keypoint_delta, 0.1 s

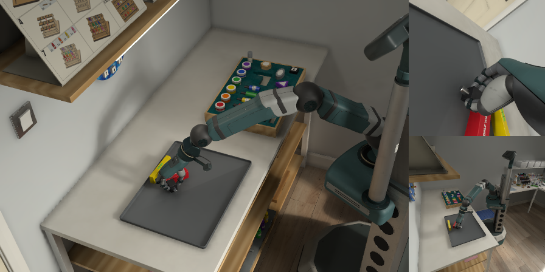R -186 1305 1233, -6 99 16, -95 0 -33, 24, tips 16 28 123, 21 65 124, 4 69 125. Base. Camera 1338, -4 66 75, 100 6 0

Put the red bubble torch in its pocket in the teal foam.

R494498519498504451524503474t500507498i500497499m500497499 B500500500
